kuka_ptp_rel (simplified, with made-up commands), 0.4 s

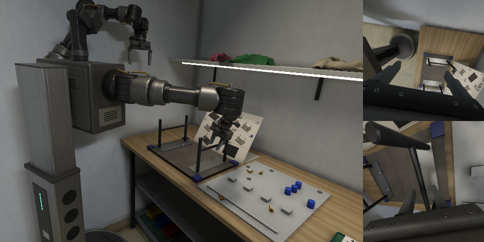R joints 86 78 -91 99 -72 14 -48, 446 -496 146, 12 33 -94, -33 -88 -35, 40. L joints 152 -4 -118 80 -72 66 53, 451 20 527, 0 0 -100, 90 -43 0, 110. Torso joints 760. Base. Camera -543 -849 573, 83 47 -29, 51 -86 6

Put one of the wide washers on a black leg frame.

R: PTP_REL {A1 2.32, A2 4.48, A3 2.20, A4 2.33, A5 -4.80, A6 1.71, A7 -1.82}
L: PTP_REL {A1 0.04, A2 -0.08, A3 0.02, A4 -0.04, A5 -0.02, A6 0.04, A7 0.02}
